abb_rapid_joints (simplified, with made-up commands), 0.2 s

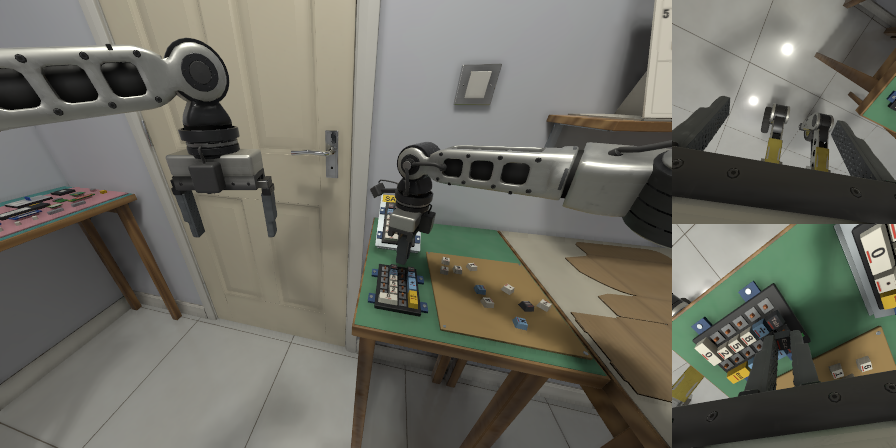R joints 106 26 -107 73 -73 85 -12, 535 -152 51, 0 -1 -100, 83 -55 0, 15. L joints 122 37 -101 91 115 -97 54, 448 164 172, 0 0 -100, 0 -100 0, 110. Torso joints 260. Base. Camera 131 0 354, 88 0 -48, 0 -100 0
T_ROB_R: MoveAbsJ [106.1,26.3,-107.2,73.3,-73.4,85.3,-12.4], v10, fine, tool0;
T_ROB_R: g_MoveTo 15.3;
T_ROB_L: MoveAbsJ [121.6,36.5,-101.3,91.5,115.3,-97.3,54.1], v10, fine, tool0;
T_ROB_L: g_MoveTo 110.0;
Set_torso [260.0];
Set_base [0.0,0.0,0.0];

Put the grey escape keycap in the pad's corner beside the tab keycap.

T_ROB_R: MoveAbsJ [104.1,22.4,-105.3,70.5,-74.3,85.1,-26.0], v150, fine, tool0;
T_ROB_R: g_MoveTo 0.0;
Set_base [0.1,0.1,0.0];
